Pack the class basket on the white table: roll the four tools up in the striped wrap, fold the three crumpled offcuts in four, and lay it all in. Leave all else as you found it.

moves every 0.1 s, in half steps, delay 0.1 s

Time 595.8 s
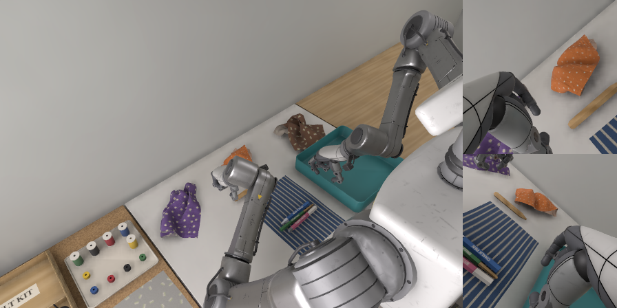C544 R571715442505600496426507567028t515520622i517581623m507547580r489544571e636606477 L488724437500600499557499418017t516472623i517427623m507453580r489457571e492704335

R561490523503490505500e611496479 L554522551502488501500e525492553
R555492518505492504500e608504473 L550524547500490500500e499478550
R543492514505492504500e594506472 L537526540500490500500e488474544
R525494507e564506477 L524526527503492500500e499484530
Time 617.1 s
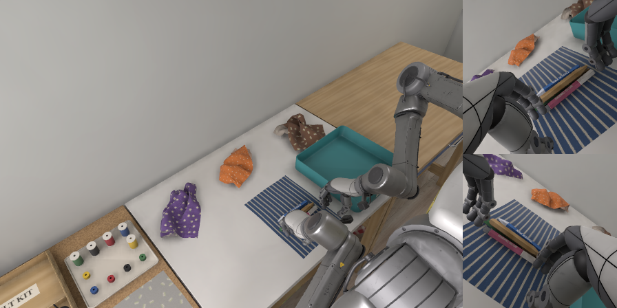C544 R571731418494600495430499571036t514525634i525577635m506576635r489578631e635648471 L542731395507600505554501416036t514475634i525423635m507423635r489423631e516710295

R502520484e492524491 L512520492
R503514490e495514493 L509514495
R502508494 L505506497
hold
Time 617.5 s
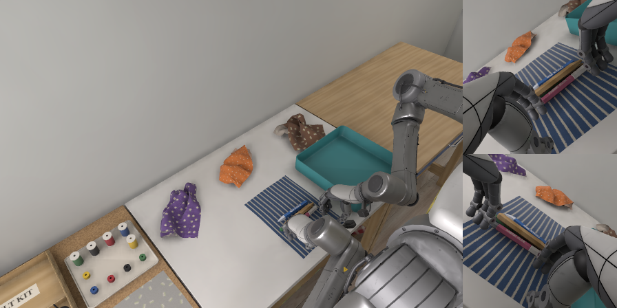C544 R572735415494600495430499571036t514525634i525577635m506576635r489578631e634652470 L544735394507600505554501416036t514475634i525423635m507423635r489423631e517710293

hold
R501498498
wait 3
L501500498
R503498500
hold
hold
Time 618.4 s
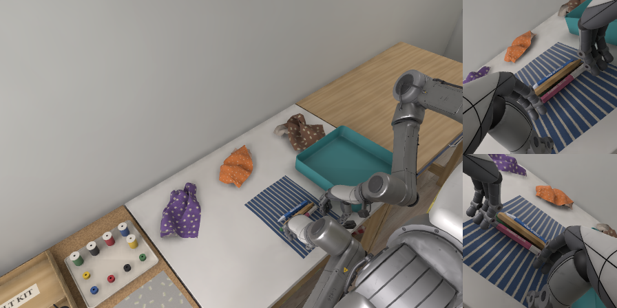C544 R572735416494600495430499571036t514525634i525577635m506576635r489578631e634652470 L544735394507600505554501416036t514475634i525423635m507423635r489423631e517710293

hold
R501500498 L501500498
R501502498 L501502498
R501508498 L502506497
R500512500 L502510497
R500514500 L502514497
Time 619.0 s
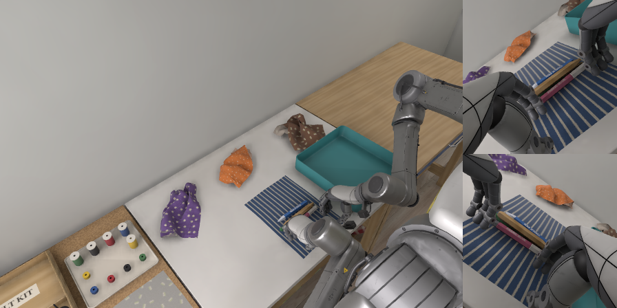C544 R572736416494600495430499571036t514525634i525577635m506576635r489578631e635653470 L544736393507600505554501416036t514475634i525423635m507423635r489423631e518711293

R500516497 L502516497
R500516497 L502514497e495498496
R501512498 L502512497
R500508500 L500508497
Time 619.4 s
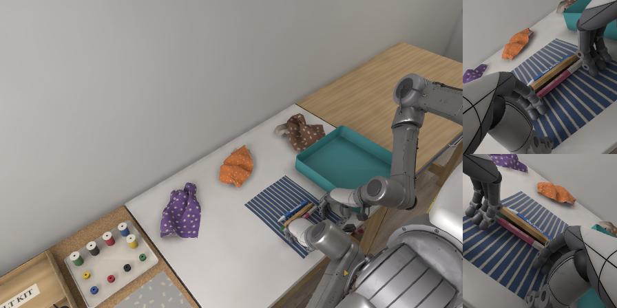C544 R572739416493600495430499571036t514525634i525577635m506576635r489578631e635655469 L545739393507600505554501416036t514475634i525423635m507423635r489423631e518710292

R501506498500502500500
Re494502498
Rt500502500i500498500r500497500 L501504498
Rt500507499i500496499m500499500r500494500
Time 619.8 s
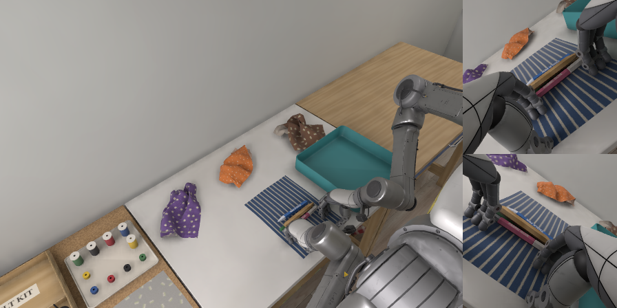C544 R572739416493600495430499572036t514525634i525577635m506576634r489578631e634655469 L545739393507600506554501416036t514475634i525423635m507423635r489423631e518710291

Rt501511498i499494499m500498500
Rt501510498 Lt500500501m500500501
Rt500504500i500498500r500498500
Rt499499501r500498500
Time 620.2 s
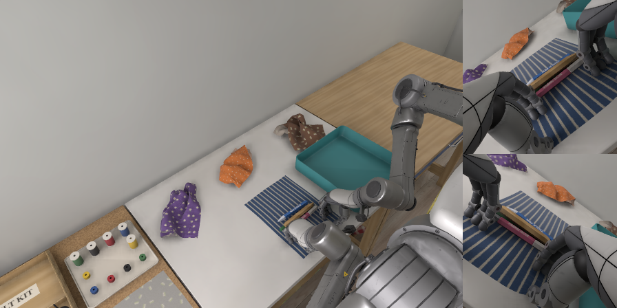C544 R571740416493600495430499572022t516534632i524571634m506575634r489571631e634655469 L545739393507600506554501416036t514475634i525423635m507424635r489423631e518710292

Rt498492502i501504501m500500501r500504500 Lt500498500i500502500m500502501r500502500
Rt498492502m500500502 Lt501493499i500504500m500502500r500505500
Rt498491502 Lt501487497i499507499m500503499r500506500
Rt498491501 Lt501485496i499508498m500504499r500505500
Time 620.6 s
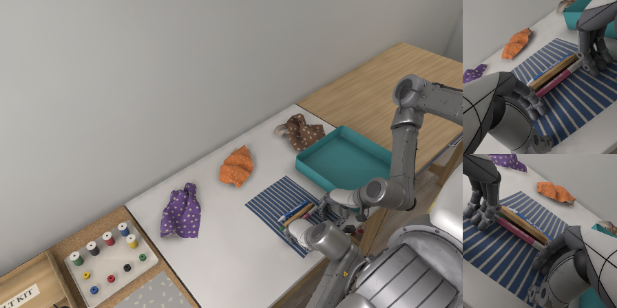C544 R571739416493600495430499572027t515530634i525574635m506573635r489575631e634655469 L545740393507600506554501416023t516466633i524429635m507425634r489428631e518710292

L501504496500500500500t500493498i500504499r500504500
R504506498t499492501m500502502 Lt499500501
Rt499497501m500502501r500497500 Lt499501501
Rt500505499i500497499m500500501r500494500 Lt499500500i500501500r500501500
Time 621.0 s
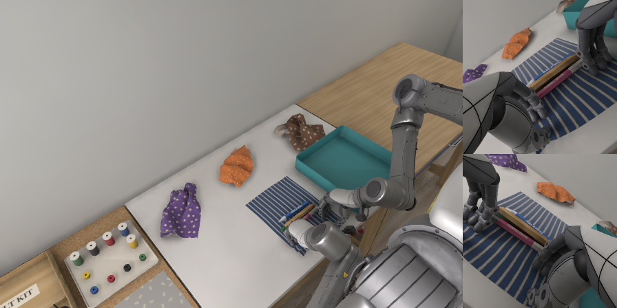C544 R571739416493600495430499572029t515528634i525574635m506572635r489575631e634655469 L545740393507600506554501416018t516463633i524431634m507427634r489431631e518710291

Rt501512498i499493499m500498500 Lt499500500i500500501m500502501r500502500
Rt501516496i499491498m500497499 Lt499502501m500501501
Rt501513496i499493498m500496499r500498500 Lt499499500i500501500m500502501
Rt500508498i500495499m500496500r500497500 Lt500494499i500504499m499504500r500502500
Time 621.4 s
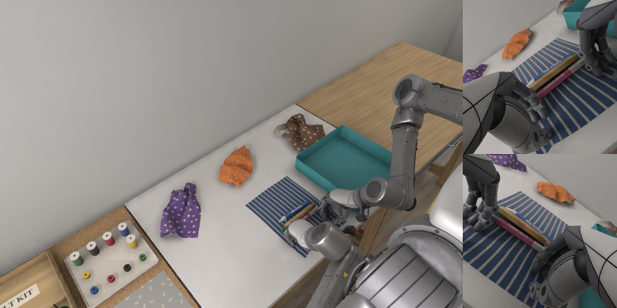C544 R572740416493600495430499572009t518542630i524566633m506570633r489570631e634655469 L545740393507600506554502416018t516464633i524431635m507428634r489433631e518710291

Rt499501500i500498500m500498501 Lt500493498
Rt499501500i500498500m500498501r500497500 Lt500490497i499506498m500505499
Rt499500501i500499500r500497500 Lt500492497i499505498r500502500
Rt499503500i500498500m500498501 Lt500494498i499505499m500503500
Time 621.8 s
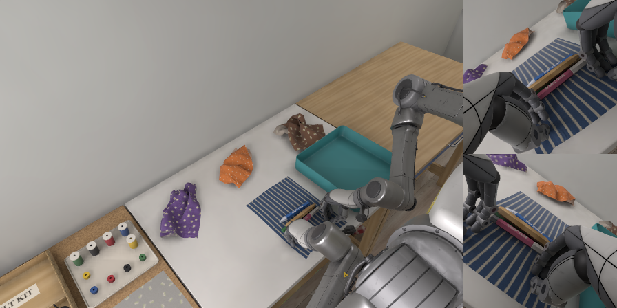C544 R572740416493600495430499572004t518545630i524563633m506566633r489566631e634655469 L545740393507600506554501416002t518454630i524438633m507433633r489435631e518710291

Rt499504499i500497499 Lt499496499m500502500
Rt499505498i500496499m500497500r500498500 Lt499497500i500502500r500501500
Rt499501500i500498500m500498501r500498500 Lt499500501i500501500m500501501r500502500
Rt499501500 Lt499498500i500502500m500502501
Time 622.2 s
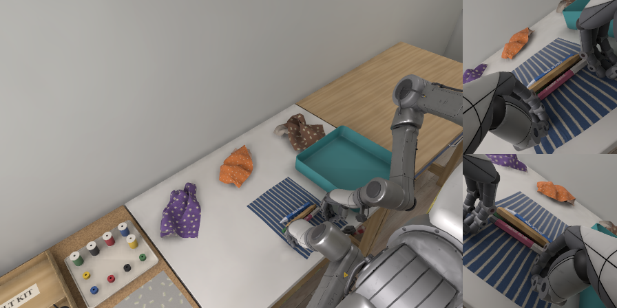C544 R572740416493600495430499572000t518548630i524561633m506563633r489563631e634655469 L545740393507600506554501416000t518452630i524439633m507435633r489436631e518710291

Rt499503500i499498500m500499501r500498500 Lt499496498i500504499m500503500r500502500
Rt499505498i499497499m500498500 Lt499496498r500502500
Rt499502500i500497500m500499501r500498500 Lt498510504i501496502m500498502r500499500
Rt499503499i500497499m500499501 Lt498512504r500499500
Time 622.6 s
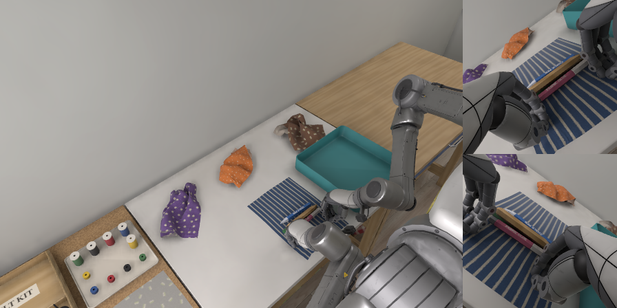C544 R572740416493600495430499572000t518548631i524560634m506561633r489561631e634655469 L545740393507600506554501416002t518456632i524438635m507437633r489438631e518710291

Rt499504499i500496499m500499501r500499500 Lt498505502i500498501m500498502r500501500
Rt500506498i499495498m500498500r500498500 Lt500494498i500504498m500501500r500503500
Rt499503499i500497499m500500501 Lt501487496i499508497m500502500
Rt499504499i500496499m500500501 Lt501487496
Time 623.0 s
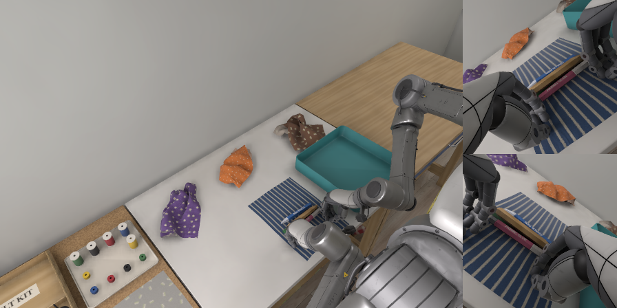C544 R572740416493600495430499572000t519549631i524560634m506559633r489559631e634655469 L545740393507600506554501416000t518453632i524440634m507438634r489440631e518710291

Rt499505498i499495499m500500501 Lt500491497m500502500
Rt500506498m500499501r499499500 Lt500493497i499505498r500501500
Rt500506497i499494498 Lt500493497i499506498m500502500
Rt500506498m500499500r500499500 Lt500493497r500501500
Rt500507498 Lt500493497
